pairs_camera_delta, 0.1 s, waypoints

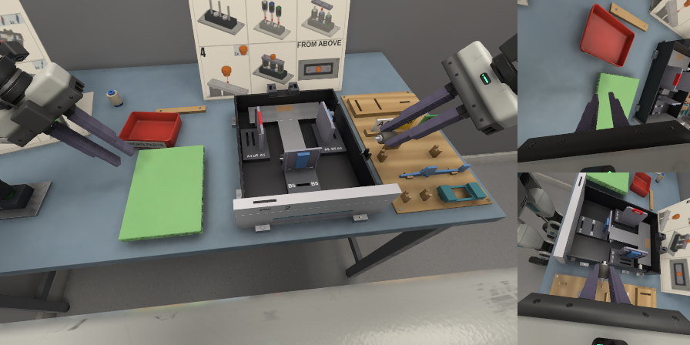R 262 -75 454, -52 37 77, -11 -93 36, 22. L -277 -37 459, 42 46 78, 81 -58 -9, 24. Base. Head -6 56. Camera 444, 0 -56 -83

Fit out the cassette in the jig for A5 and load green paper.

R: position x=-34 y=-36 z=+18 rotation rx=+0.3 ry=+0.2 rz=+0.4 grip=-22 | L: position x=+0 y=-1 z=-1 rotation rx=+0.0 ry=+0.1 rz=+0.0 | base forward=+0 left=+0 turn_left=+0.0
